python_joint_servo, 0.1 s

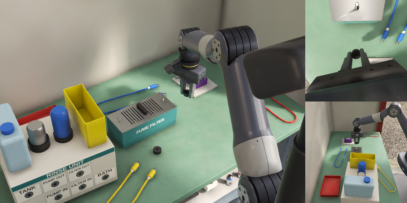R joints 26 50 63 0 68 -125, 561 -244 75, -1 1 -100, 99 16 0, 26. Torso joints 424. Base. Camera -229 624 1037, 57 -50 -65, -67 -75 0
arm.servo_j([0.454, 0.872, 1.095, 0.003, 1.181, -2.188])
arm.gripper.move(0.026)
torso.move(0.424)
base.move(0.000, 0.000, 0.000)

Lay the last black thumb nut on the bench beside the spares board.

arm.servo_j([0.456, 0.911, 1.116, 0.005, 1.122, -2.015])
arm.gripper.move(0.000)
